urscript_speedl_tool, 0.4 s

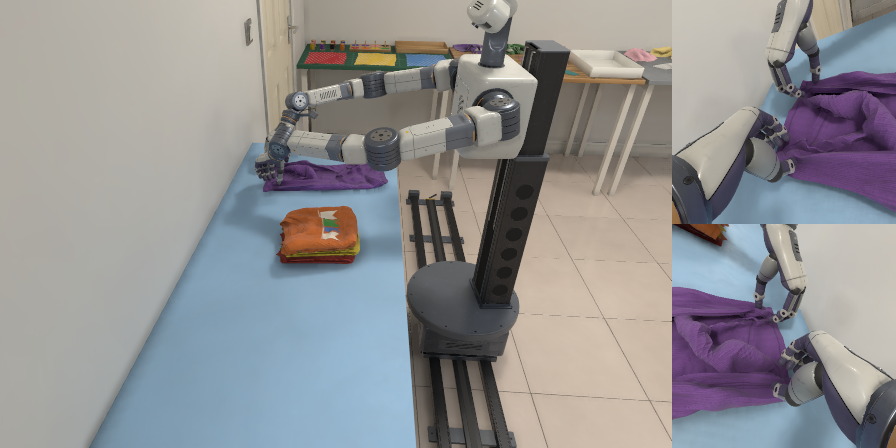R -194 781 1613, 1 100 -8, -64 -6 -77, 27, tips 15 26 124, 21 68 125, 4 68 125, -12 69 122, -27 70 109. L -205 782 1477, 1 100 9, 59 7 -80, 27, tips 15 -26 124, 21 -68 125, 4 -68 125, -13 -68 122, -28 -71 109. Base. Camera 816, 0 55 84, 100 -1 0

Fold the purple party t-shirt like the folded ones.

speedl(in_tool([-0.003, -0.002, 0.033, 0.00, 0.00, 0.00]), a=5) # right
rq_move(183) # right
set_thumb([0.000, 0.000, 0.000]) # right
set_index([0.000, 0.000, 0.000]) # right
set_middle([0.000, 0.000, 0.000]) # right
set_ring([0.000, 0.000, 0.000]) # right
set_little([0.000, 0.000, 0.000]) # right
speedl(in_tool([0.000, 0.002, 0.033, 0.00, 0.00, 0.00]), a=5) # left
rq_move(183) # left
set_thumb([0.000, 0.000, 0.000]) # left
set_index([0.000, 0.000, 0.000]) # left
set_middle([0.000, 0.000, 0.000]) # left
set_ring([0.000, 0.000, 0.000]) # left
set_little([0.000, 0.000, 0.000]) # left
set_base([0.000, 0.000, 0.000])
